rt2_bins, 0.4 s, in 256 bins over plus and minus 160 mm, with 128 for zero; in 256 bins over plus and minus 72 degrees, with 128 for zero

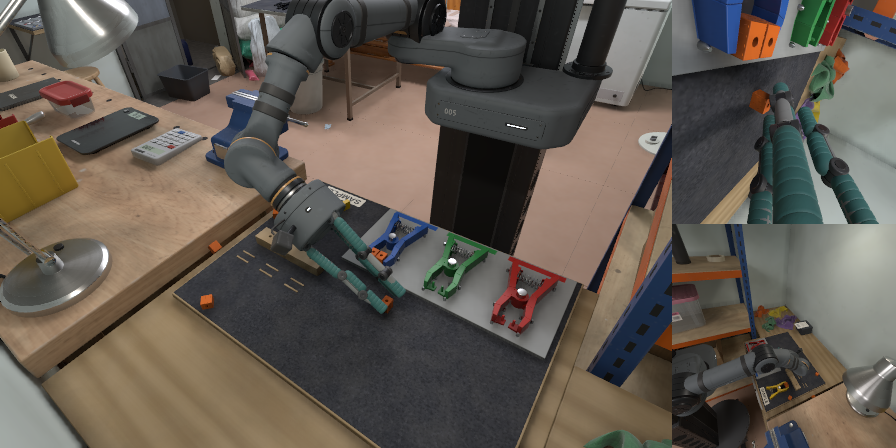R 555 67 50, 2 86 -52, -87 27 41, 30. Base. Camera 902 261 529, -59 -48 -65, -59 81 -7

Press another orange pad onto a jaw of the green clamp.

0 127 126 140 92 109 155 188 128 128 128
